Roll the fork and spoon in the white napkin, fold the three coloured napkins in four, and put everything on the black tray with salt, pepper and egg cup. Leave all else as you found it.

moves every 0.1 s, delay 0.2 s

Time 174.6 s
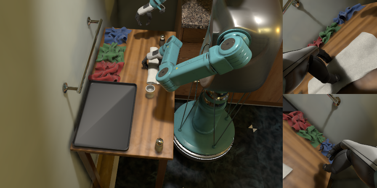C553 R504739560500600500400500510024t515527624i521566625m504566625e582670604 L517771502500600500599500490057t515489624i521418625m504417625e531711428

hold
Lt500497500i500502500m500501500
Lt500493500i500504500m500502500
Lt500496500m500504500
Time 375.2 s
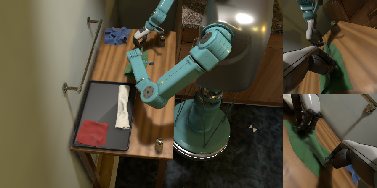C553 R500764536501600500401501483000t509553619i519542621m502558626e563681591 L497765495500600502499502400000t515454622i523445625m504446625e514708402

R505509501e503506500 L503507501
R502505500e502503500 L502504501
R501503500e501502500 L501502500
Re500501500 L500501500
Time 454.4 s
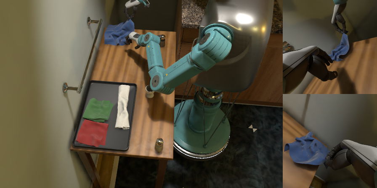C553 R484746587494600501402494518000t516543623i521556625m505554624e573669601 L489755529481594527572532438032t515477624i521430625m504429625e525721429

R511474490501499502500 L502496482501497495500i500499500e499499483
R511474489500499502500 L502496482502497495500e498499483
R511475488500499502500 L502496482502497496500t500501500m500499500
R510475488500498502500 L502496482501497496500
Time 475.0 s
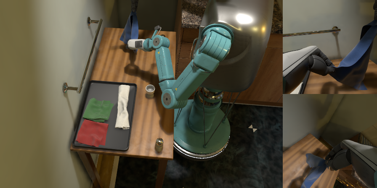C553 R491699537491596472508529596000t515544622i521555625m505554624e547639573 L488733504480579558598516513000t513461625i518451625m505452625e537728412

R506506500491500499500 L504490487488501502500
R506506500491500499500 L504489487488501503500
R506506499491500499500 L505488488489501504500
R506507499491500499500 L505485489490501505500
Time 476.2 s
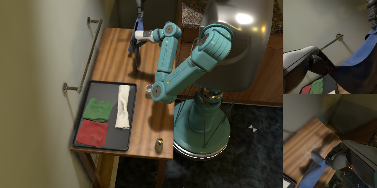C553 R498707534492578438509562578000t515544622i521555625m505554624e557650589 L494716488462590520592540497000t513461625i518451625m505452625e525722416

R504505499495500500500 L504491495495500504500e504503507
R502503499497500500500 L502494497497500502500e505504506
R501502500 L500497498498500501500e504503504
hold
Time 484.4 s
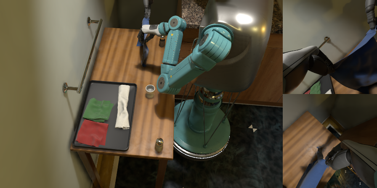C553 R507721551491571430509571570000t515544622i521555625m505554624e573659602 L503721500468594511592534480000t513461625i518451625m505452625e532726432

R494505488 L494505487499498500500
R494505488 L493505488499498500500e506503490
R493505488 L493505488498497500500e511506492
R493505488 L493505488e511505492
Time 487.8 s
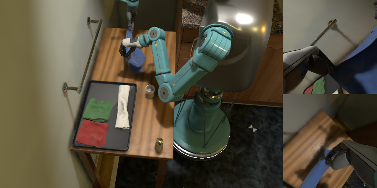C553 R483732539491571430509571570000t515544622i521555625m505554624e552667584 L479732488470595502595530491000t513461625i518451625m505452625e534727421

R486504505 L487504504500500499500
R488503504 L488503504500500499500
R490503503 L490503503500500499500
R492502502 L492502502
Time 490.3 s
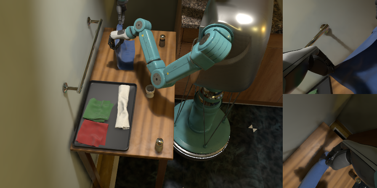C553 R469734555491571430509571570000t515544622i521555625m505554624e544670571 L464734504473596502596527491000t513461625i518451625m505451625e526721437

hold
hold
R499501500 L500502499
R499503500500500501500 L501504499
R500507500 L501508499
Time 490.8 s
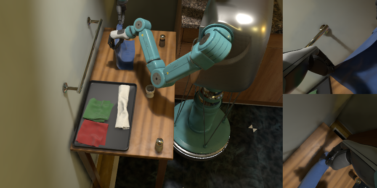C553 R469734555491571430509571570000t515544622i521555625m505554624e544670571 L464734505473596502596528491000t513461625i518451625m505451625e526721437

R500510500501500501500 L502511499
R500513500501501502500 L502514499500501500500
R500515500 L502516499
R501516500500500502500 L503516499e503503494
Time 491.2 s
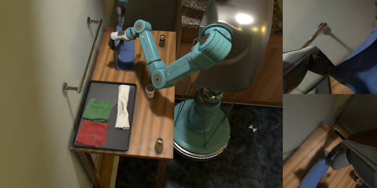C553 R468737555490571430508571570000t515544622i521555625m505554624e544671571 L464737504473596502596528491000t513461625i518451625m505451625e527722436

R501515500 L504516499500499501500
R502515500500500501500 L506516499500499502500
R503515500500500501500e502504501 L507516500500499503500
R504515500 L507515499501498504500
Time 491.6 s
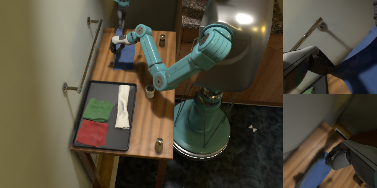C553 R469743555488571430507571571000t515544622i521555625m505554624e545675571 L465743504472596502596528491000t513461625i518451625m505451625e529723434

R505514500 L508515499501498504500
R505514500500499500500 L508515499500498504500
R506514500 L509514499500498504500
R507513500500499500500 L510514500500498505500
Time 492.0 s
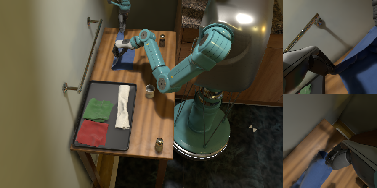C553 R470749555487571430506571570000t515544622i521555625m505554624e546677571 L468750504467594503594533494000t513461625i518451625m505452625e533726433

R508513500500499500500 L511514499500499505500
R508512500500498499500 L511513499500499505500
R508512500500498499500 L511513499500498505500
R509511499500498499500 L512512500500498505500
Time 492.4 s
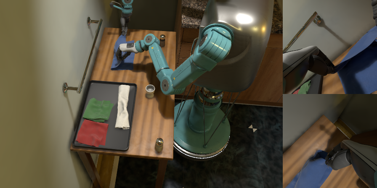C553 R473755555489571430505571571000t515544622i521555625m505554624e547680573 L472755503461592502592539496000t513461625i518451625m505452625e538728432

R510511500500498499500 L513513500500499504500
R510510500500497498500 L513512499500499504500
R510510500500497498500 L513512499500499504500e506503497
R510510500500497498500 L512511499500499504500
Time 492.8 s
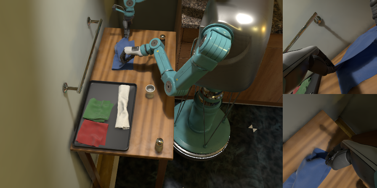C553 R477760554492571430504571571000t515544622i521555625m505554624e549682574 L477761503455589501589545498000t513461625i518451625m505452625e542730431

R511510500 L512511499500500503500
R511508499500498499500 L512510499500500503500
R510507499 L511508499
R507505500500499500500 L507506499500500502500
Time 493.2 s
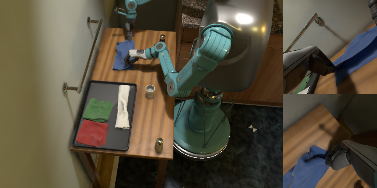C553 R481764554496571429503571571000t515544622i521555625m505554624e551684576 L482765503450587501586550499000t513461625i518451625m505452625e545731430

R504503500 L504504499
L502502499
hold
hold
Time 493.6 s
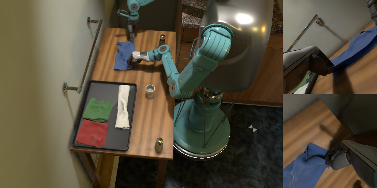C553 R484766554498571429502571571000t515544622i521555625m505554624e552685578 L485768503447585501585553499000t513461625i518451625m505452625e547732430

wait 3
Rt502509497i499492497m500498499
Rt502506498i499494498
Rt501505499m500499500
R500499501t501500500i500498499m500501500
Rt501494501i500502500m500503501
Rt501492502i500503500m500504501
Rt501493501
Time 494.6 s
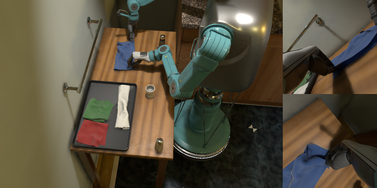C553 R484766554498571429502571571000t515542623i521555625m504555624e552685578 L485768502447585501585553499000t513461625i518451625m505452625e547732430

Rt500496501
Rt500496500i500503500m500503500
hold
hold
hold
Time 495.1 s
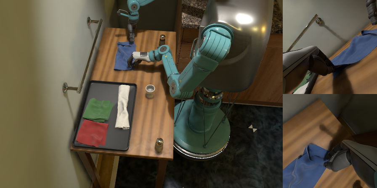C553 R484766554498571429502571571010t515534624i521559625m504559625e553685578 L485768502447585501585553499000t513461625i518451625m505452625e547732430

R500499501t500497500i500503500m500503500
hold
Rt500498500
hold
R500499500t500497500i500503500m500503500
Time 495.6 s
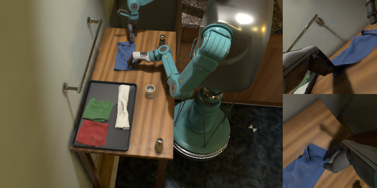C553 R484766554498571429502571571018t515530624i521563625m504563625e553685578 L485768502447585501585553499000t513461625i518451625m505452625e547732430

R500498501
R500496503t500496500i500504500m500504500
R501494504t500497500
R501493505t500496500i500504500m500504500
R500492505501500500500
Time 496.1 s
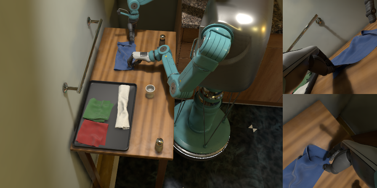C553 R485765555498571429502571571025t515527624i521567625m504567625e553685579 L485768502447585501585553499000t513461625i518451625m505452625e547732430

R500490506502499500500t500497500i500503500e499490504
R501489506504499500500m500501500
R501489506506500500500m500501500
R501489505506500499500
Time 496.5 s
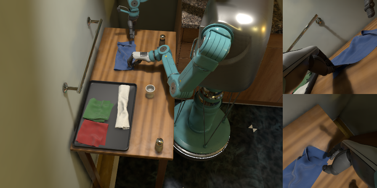C553 R485761557498572431501569572031t515524624i521570625m504570625e553682581 L485768502447585501585553499000t513461625i518451625m505452625e547732430

R501488506507500499500
R501488506507500500500
R501489506506500500500
R501492504504499499500
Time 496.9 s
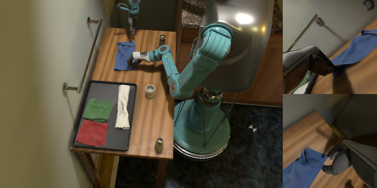C553 R485756560498579438502562579033t515523624i521571625m504571625e553677583 L485768502447585501585553499000t513461625i518451625m505452625e547732430

R500495502503500499500
hold
R500499500
hold
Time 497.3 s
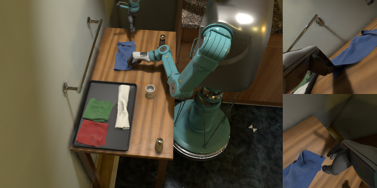C553 R485754562499582443502557582033t515523624i521571625m504571625e553674583 L485768502447585501585553499000t513461625i518451625m505452625e547732430

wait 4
R499500498503498501500t500499500i500501500m500501500
R497500495506497503500t500497500i500502500m500502500
R494500491509496504500m500502500
R493500489512495505500t500497500i500503500m500503500
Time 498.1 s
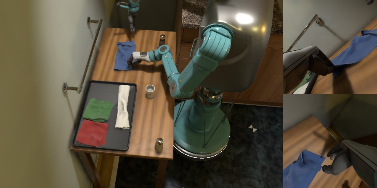C553 R485753562499583444501556583033t515523624i521571625m504571625e553674583 L485768502447585501585553499000t513461625i518451625m505452625e547732430

R493500488513494506500
R493501488514494506500t500497500i500503500m500503500
R493501487514495505500e489494485
R493500487514495505500t501497500i500502500m500502500e488494484
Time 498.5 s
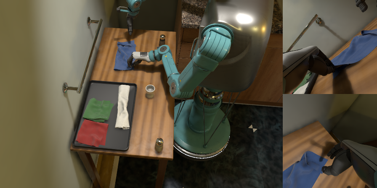C553 R483754558496590458492542590039t515520624i521574625m504574625e550672580 L485768502447585501585553499000t513461625i518451625m505452625e547732430

R493501488513494506500e489497484
R494502488513494506500m500501500
R494503489513494507500
R495505490513494507500e495508487
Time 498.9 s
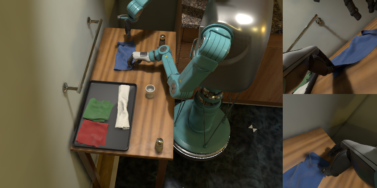C553 R480754554492597476481522596044t515517624i521576625m504577625e545671574 L485768502447585501585553499000t513461625i518451625m505452625e547732430

R495507490512493508500e497514489
R496508491511493508500e499517491
R496508491511493508500e500519490
R496508491511494508500e500520489
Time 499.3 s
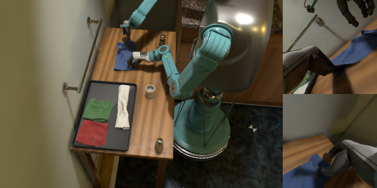C553 R477756550483598493471502596045t515517624i521577625m504577625e543673568 L485768502447585501585553499000t513461625i518451625m505452625e547732430

R496508492510495507500e501518489
R497510495508496506500e501516491
R498511498e502514493
R500513499e504514496
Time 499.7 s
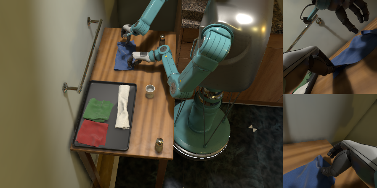C553 R475759547473596506464484592045t515516624i521577625m504577625e543681564 L485768502447585501585553499000t513461625i518451625m505452625e547732430

R500513501e505514497
R501513501e504513497
R501511501
R500508500
